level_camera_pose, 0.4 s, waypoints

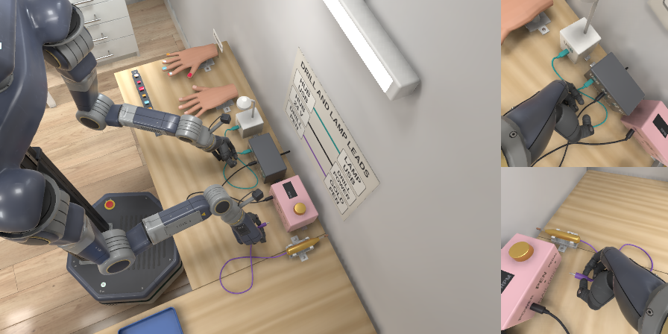R 112 1226 352, 38 84 39, 39 23 -89, 0, tips 17 35 106, 19 55 108, 7 45 63, -10 42 56, -22 41 51. L 31 1204 563, 59 60 -54, -9 -62 -78, 12, tips 17 -28 107, 17 -66 107, 6 -43 75, -10 -40 66, -22 -39 60. Base. Camera 2069, 6 91 41, 100 -6 0
R528807338538584539539523411000t500500500i500500500m500500500r500500500l500500500 L508801391559560446491438422012t500500500i500500500m500500500r500500500l500500500 B500500500

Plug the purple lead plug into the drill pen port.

R532810349535583542538529412000t502513494i503487492r499501499 Lt500499499r500500499l501501500
